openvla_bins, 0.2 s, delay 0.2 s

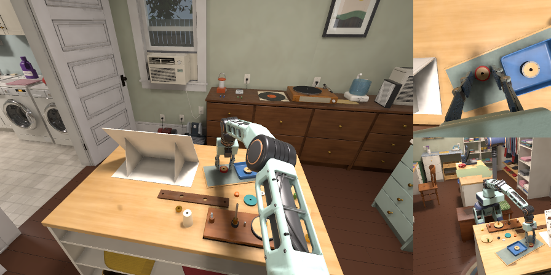R 91 147 994, -2 71 71, 100 -2 5, 53. Base. Camera 684, 0 -85 -52

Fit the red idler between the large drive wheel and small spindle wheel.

128 129 129 128 128 128 98 128 128 128
